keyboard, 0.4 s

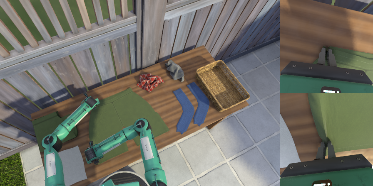R -301 1511 182, 0 100 0, 90 0 44, 9. L -375 1508 611, -15 94 30, 90 0 44, 8. Base. Camera 2326, 1 90 43, 100 -1 0

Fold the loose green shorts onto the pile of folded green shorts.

R> d4 w2 x5 L> d4 w2
